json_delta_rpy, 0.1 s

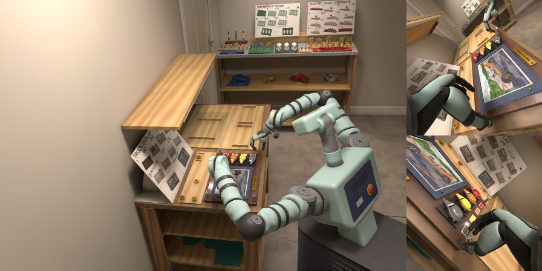R 554 -37 64, -2 -8 -100, 84 55 -6, 24, tips 13 21 105, 20 57 105, 6 58 105. L 481 337 110, 0 0 -100, -82 57 0, 41, tips 13 -2 104, 12 -76 105, 5 -37 62. Base. Camera -362 1131 1085, 64 -56 -53, -70 -71 -10

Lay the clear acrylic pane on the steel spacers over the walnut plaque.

{"right": {"position": {"x": 0.3, "y": -0.8, "z": 6.6}}, "left": {"grip": 0.52}}
